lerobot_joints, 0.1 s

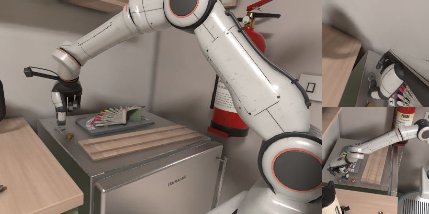R joints -21 37 79 -43 42 43, 783 226 27, 0 1 -100, 98 -19 0, 29, tips 23 32 155, 24 101 156, 9 62 105, -14 57 94, -30 56 84. Torso joints 432. Base. Camera -49 430 321, 74 -63 -24, -62 -78 11
{"j1.pos": -21.2, "j2.pos": 36.7, "j3.pos": 79.0, "j4.pos": -43.2, "j5.pos": 41.9, "j6.pos": 43.3, "grip.pos": 21, "thumb_x.pos": 23.3, "thumb_y.pos": 31.8, "thumb_z.pos": 154.8, "index_x.pos": 23.6, "index_y.pos": 101.4, "index_z.pos": 156.0, "middle_x.pos": 9.2, "middle_y.pos": 61.9, "middle_z.pos": 105.4, "ring_x.pos": -14.2, "ring_y.pos": 56.7, "ring_z.pos": 93.6, "little_x.pos": -30.3, "little_y.pos": 55.6, "little_z.pos": 84.4, "t1.pos": 431.6, "forward.pos": 0.0, "left.pos": 0.0, "turn_left.pos": 0.0}

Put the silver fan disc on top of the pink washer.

{"j1.pos": -21.1, "j2.pos": 37.9, "j3.pos": 79.9, "j4.pos": -44.2, "j5.pos": 39.7, "j6.pos": 45.7, "grip.pos": 21, "thumb_x.pos": 23.1, "thumb_y.pos": 32.1, "thumb_z.pos": 155.0, "index_x.pos": 23.6, "index_y.pos": 101.4, "index_z.pos": 155.9, "middle_x.pos": 9.1, "middle_y.pos": 62.0, "middle_z.pos": 104.9, "ring_x.pos": -14.4, "ring_y.pos": 57.2, "ring_z.pos": 93.2, "little_x.pos": -30.1, "little_y.pos": 56.0, "little_z.pos": 84.0, "t1.pos": 431.6, "forward.pos": 0.0, "left.pos": 0.0, "turn_left.pos": 0.0}
